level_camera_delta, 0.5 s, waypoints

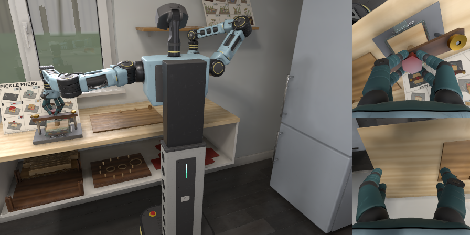R 110 339 1627, 0 100 0, -95 0 -30, 112, tips 19 -66 131, 19 66 131, -19 66 131, -19 -66 131. L -673 507 1304, 0 100 0, -100 0 6, 13, tips 19 16 130, 19 -13 133, -19 -16 130, -19 20 131. Base. Camera 656, 0 38 92, 100 -1 0

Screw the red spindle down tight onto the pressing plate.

R500500500i500500500m500500500r500500500 L499501500500646501487t499493497i500522489m500515494r500483493 B500500500
